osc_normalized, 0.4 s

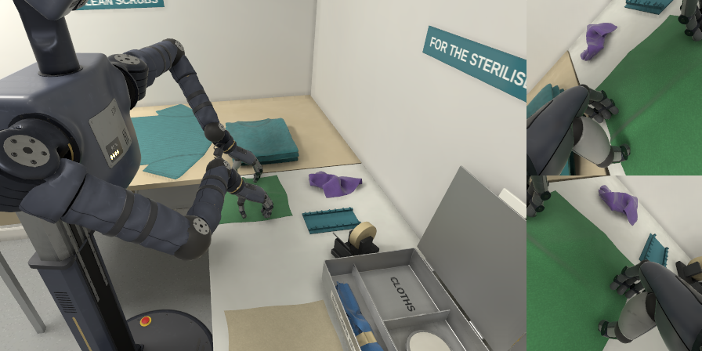R 400 223 865, 1 -1 -100, 93 36 1, 50, tips 14 14 124, 21 79 125, 4 79 125, -13 79 122, -28 82 109. L 355 417 865, 0 1 -100, -100 -8 0, 50, tips 15 -14 124, 21 -79 125, 4 -79 125, -13 -79 122, -28 -82 109. Base. Camera 496 -663 1611, -6 83 -56, 100 6 -1

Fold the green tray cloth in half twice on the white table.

[0.000, 0.000, 0.000, 0.000, 0.000, 0.000, 0.17, 0.005, 0.054, -0.001, 0.000, -0.051, 0.000, 0.000, -0.052, -0.001, 0.000, -0.050, 0.000, 0.000, -0.045, 0.000, 0.000, 0.000, 0.000, 0.000, 0.000, 0.000, 0.17, -0.001, -0.055, 0.003, -0.001, 0.054, 0.003, 0.000, 0.046, 0.002, 0.000, 0.054, 0.000, -0.001, 0.048, 0.001, 0.000, 0.000, 0.000]
